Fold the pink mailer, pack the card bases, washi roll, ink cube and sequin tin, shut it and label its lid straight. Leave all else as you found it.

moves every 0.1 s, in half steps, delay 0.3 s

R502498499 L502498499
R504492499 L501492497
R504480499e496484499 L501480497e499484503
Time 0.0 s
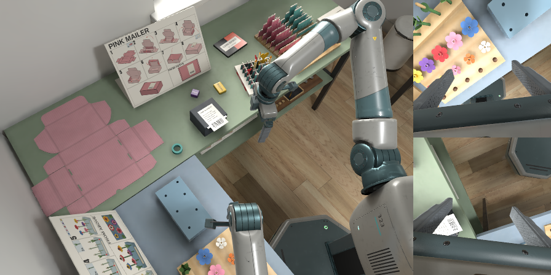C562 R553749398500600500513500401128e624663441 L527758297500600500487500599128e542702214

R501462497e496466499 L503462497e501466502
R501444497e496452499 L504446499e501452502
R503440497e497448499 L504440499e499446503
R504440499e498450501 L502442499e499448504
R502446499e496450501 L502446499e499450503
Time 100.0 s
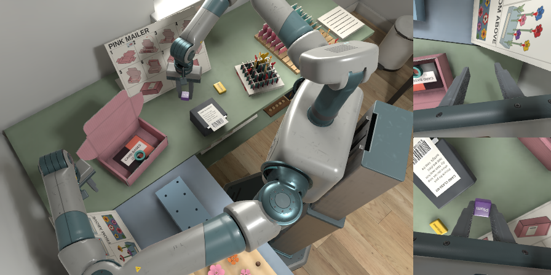C562 R484769441501600501401500510033e538672499 L406758332500600500439500421055e450686259

R406494394499470503500
R400496400499470503500
R394498407499472503500
R390502412499472503500e427526386
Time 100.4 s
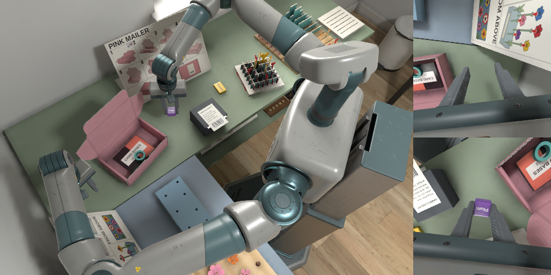C562 R469767420501600500400501491033e519672483 L406758332500600500439500421055e450686259

R387502418501474502500
R385504418501474502500
R386508420499474504500
R392518424499476504500
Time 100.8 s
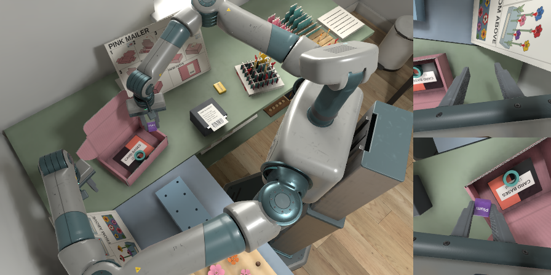C562 R451767403501600500404501473033e505676464 L406758332500600500439500421055e450686259

R413546442499480504500
R441572460501486504500
R468592482
R488596496
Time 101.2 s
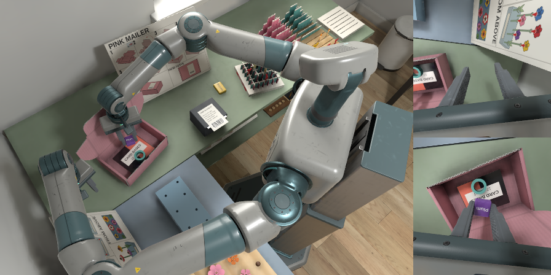C562 R431768389501600500409501458033e495683442 L406758332500600500439500421055e450686259

R499582504
R502562506
R503534503
R503514501
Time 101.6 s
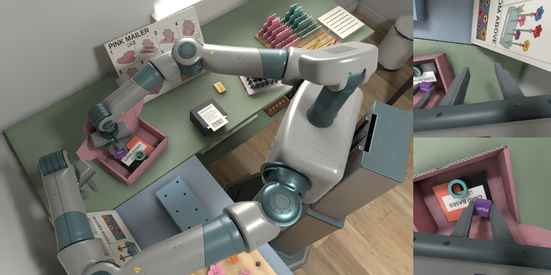C562 R423783383501600500412501453033e492695429 L406758332500600500439500421055e450686259

hold
hold
hold
hold
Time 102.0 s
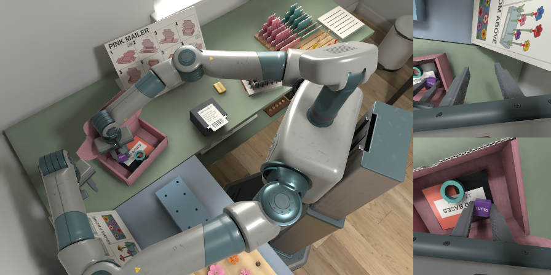C562 R422791383500600500412500453033e492700428 L406758332500600500439500421055e450686259

hold
R504498505
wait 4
R504498501500500500511
hold
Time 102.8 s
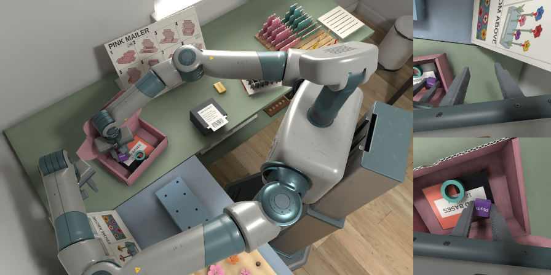C562 R423791384500600500412500453033e492700428 L406758332500600500439500421055e450686259

hold
R503498501
R503482501
R503452501
R503420501
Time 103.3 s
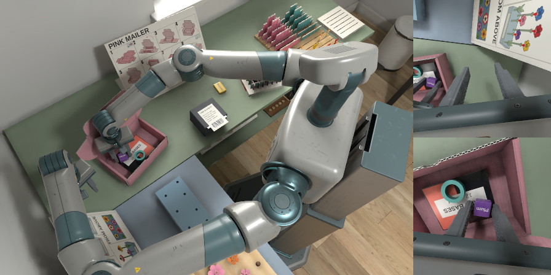C562 R423791384500600500412500453044e492700428 L406758332500600500439500421055e450686259

R504396501
R518396515500500500503
R545410535
R572438563500500500505e529442604
